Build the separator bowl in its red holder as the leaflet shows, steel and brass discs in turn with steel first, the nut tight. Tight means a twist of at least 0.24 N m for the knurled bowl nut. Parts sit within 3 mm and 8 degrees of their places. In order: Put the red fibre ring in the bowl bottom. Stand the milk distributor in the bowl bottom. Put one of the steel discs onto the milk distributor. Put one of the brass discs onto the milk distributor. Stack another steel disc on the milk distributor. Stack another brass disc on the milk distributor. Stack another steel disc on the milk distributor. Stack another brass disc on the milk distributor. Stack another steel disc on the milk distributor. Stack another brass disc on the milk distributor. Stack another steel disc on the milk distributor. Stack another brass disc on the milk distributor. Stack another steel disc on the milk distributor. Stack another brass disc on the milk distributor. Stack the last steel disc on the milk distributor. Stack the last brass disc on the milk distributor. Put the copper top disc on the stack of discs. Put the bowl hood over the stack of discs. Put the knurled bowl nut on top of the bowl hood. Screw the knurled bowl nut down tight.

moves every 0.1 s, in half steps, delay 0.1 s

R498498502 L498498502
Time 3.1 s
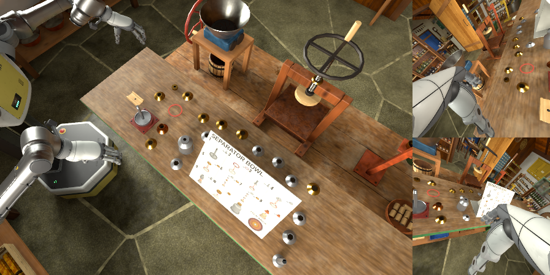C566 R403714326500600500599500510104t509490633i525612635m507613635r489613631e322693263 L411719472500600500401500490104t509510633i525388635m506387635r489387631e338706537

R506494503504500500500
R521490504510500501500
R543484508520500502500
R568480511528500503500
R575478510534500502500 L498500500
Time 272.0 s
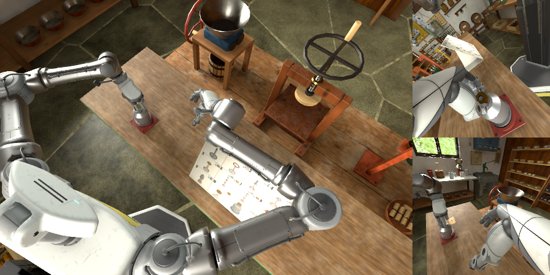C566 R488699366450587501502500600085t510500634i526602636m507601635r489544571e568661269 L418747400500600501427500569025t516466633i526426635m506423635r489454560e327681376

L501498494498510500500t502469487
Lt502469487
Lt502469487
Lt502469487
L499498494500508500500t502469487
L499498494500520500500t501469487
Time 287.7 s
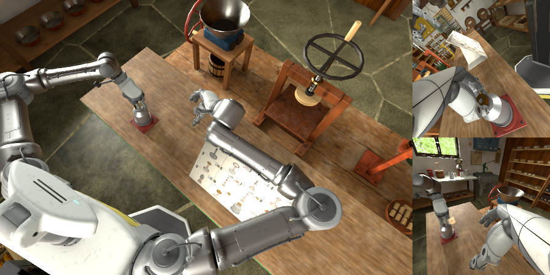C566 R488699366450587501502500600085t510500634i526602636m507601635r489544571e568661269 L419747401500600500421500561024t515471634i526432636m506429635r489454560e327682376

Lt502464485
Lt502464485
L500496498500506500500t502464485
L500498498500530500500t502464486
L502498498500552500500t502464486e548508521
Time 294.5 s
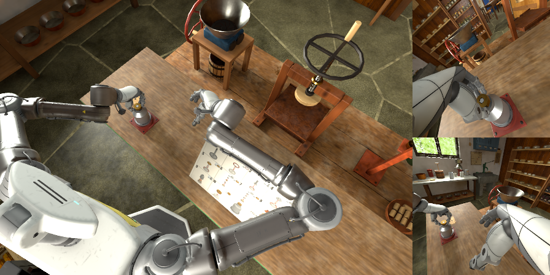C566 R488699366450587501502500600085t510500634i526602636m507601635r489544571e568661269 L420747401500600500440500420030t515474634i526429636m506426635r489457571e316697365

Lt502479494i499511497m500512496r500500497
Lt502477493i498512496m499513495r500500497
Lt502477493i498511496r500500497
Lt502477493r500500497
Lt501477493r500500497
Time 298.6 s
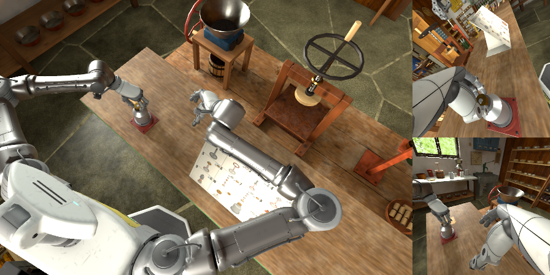C566 R488699366450587501502500600085t510500634i526602636m507601635r489544571e568661269 L419747401501600500401501517027t515471633i526430635m504427636r489453560e317678371

Li499500500m500499500
Lt500500499i500499500m500499500
L500488500500500502500t499503500i500494500m500495500r500501501
L500470498t499508500i500489500m501492500r500502505
L499448488t498511501i499487500m502489500r500503507
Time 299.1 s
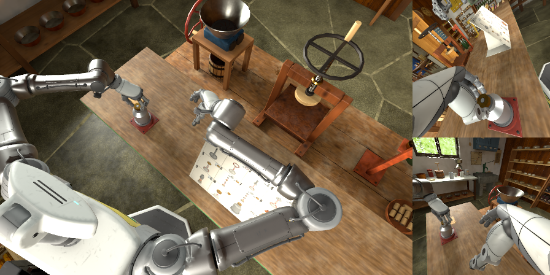C566 R488699366450587501502500600085t510500634i526602636m507601635r489544571e568661269 L420746401500600500402500517035t514476633i526426635m504424636r489454561e318678371

L499436470t498511500i499488500m502489500r500503507
L499428454t498510500i500490500m501489500r500501506
L498426444t499508500i500492500m501491500e485454488
L498430442m500495500
L498434446i500497500r500500501
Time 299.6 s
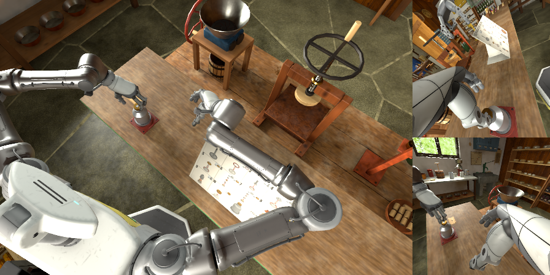C566 R488699366450587501502500600085t510500634i526602636m507601635r489544571e568661269 L419728391500600501402500517067t512491634i526408635m507407636r489456570e314668368

L499446454
L498460466
L500476480
L501490490
hold
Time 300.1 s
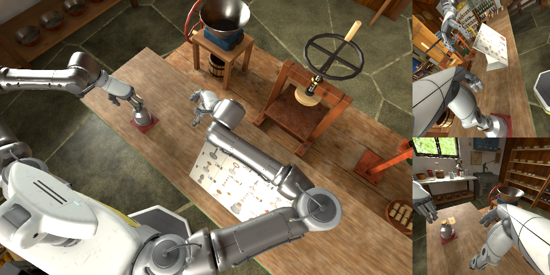C566 R488699366450587501502500600085t510500634i526602636m507601635r489544571e568661269 L419717382500600501402500517070t512492634i526406635m506406636r489456571e310661365

hold
hold
hold
hold
hold
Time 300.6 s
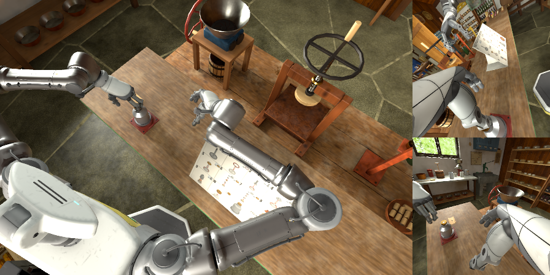C566 R488699366450587501502500600085t510500634i526602636m507601635r489544571e568661269 L419718382500600500402500517070t512492634i526406635m506406636r489456571e310661365

hold
hold
hold
hold
hold
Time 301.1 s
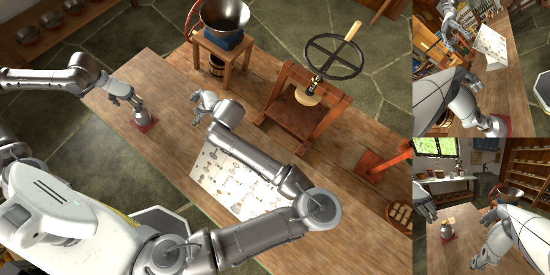C566 R488699366450587501502500600085t510500634i526602636m507601635r489544571e568661269 L419718382500600500402500517070t512492634i526406635m506406636r489456571e310661365

done
